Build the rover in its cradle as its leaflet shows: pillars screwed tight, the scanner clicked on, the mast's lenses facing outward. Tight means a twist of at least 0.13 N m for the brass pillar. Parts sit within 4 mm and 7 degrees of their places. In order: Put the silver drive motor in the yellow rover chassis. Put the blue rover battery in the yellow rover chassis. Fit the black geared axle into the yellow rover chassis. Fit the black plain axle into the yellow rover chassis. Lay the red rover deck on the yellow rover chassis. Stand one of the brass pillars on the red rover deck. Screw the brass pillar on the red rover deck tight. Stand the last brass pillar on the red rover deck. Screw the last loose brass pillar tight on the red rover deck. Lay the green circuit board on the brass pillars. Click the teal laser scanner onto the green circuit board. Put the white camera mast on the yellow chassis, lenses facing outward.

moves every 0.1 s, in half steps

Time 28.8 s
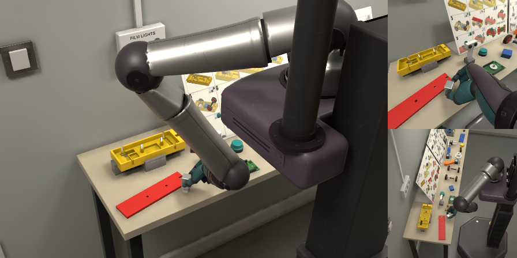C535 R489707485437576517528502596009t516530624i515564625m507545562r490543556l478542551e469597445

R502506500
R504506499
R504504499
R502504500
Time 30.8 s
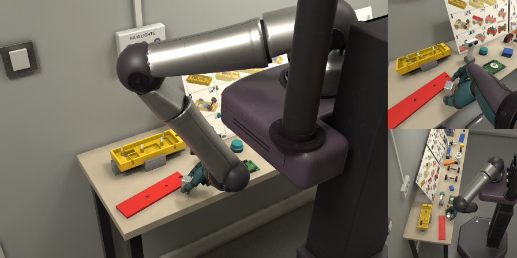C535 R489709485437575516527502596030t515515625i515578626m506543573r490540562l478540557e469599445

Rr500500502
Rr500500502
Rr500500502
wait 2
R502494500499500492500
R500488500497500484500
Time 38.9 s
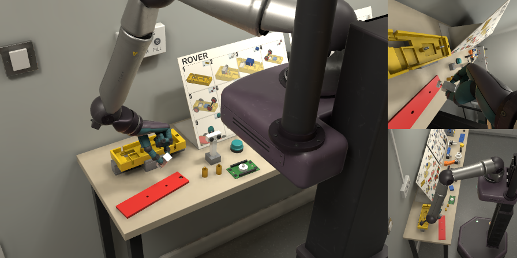C535 R471694496536590476555500583009t515530624i515563625m507545562r490543556l478542551e476566479

R459488532538530552500e493458471
R458488530539532550500e489464459
R458490530541532550500e483478450
R458490530543532547500
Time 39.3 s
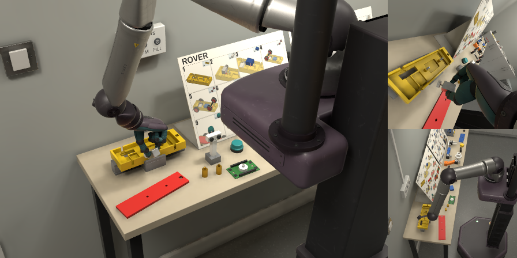C535 R463693502507600493569500573009t515530624i515563625m507545562r490543556l478542551e475560473

R456492528546530545500
R458492528548530542500
R460494525547528538500
R463494523543526535500
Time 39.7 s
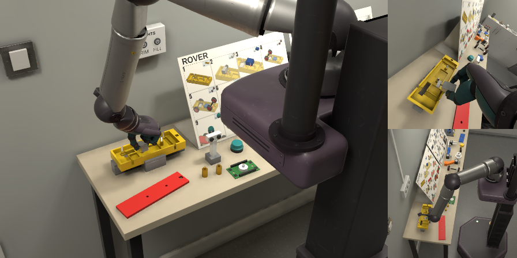C535 R455692508484597520580500560009t515530624i515563625m507545562r490543556l478542551e470561462

R471496517535520526500e481536436
R480496512526516520500
R487498506516510511500
R496498503
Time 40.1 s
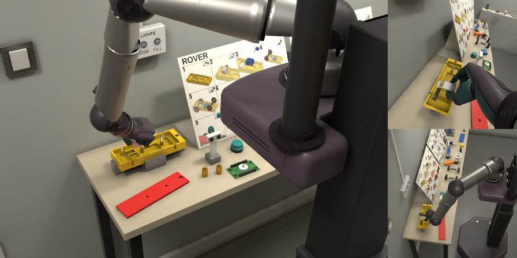C535 R450691511476590537585501553009t515530624i515563625m507545562r490543556l478542551e468566453

hold
hold
hold
R504508501497500496500t503517495
R504520501495500493500
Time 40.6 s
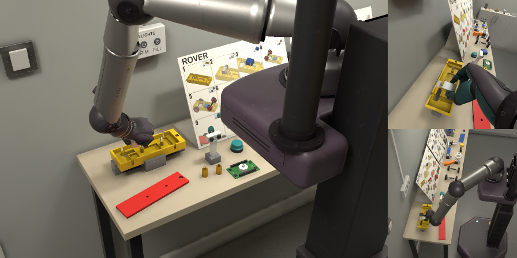C535 R450691511476589539586501551009t515530624i515563625m507545562r490543556l478542551e468566453

R502534502
R502542502
R502538500
R504530499
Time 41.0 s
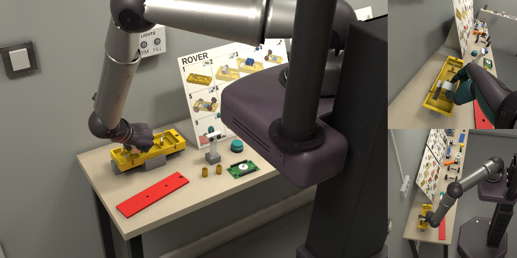C535 R450698512478590537586499551009t516530624i515563625m507545562r490543556l478542551e468572456

R502518500500500500500
hold
R502502500
hold
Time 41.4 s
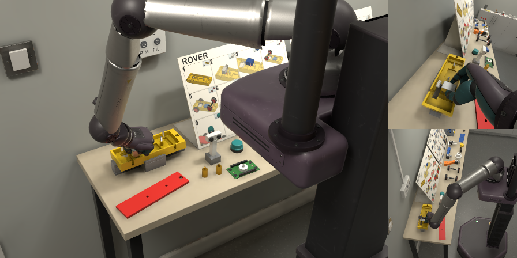C535 R450700512479590537586499551009t516530624i515563625m507545562r490543556l478542551e468574456

Rt501518495
hold
R504500499499498504500
R506502499500498512500
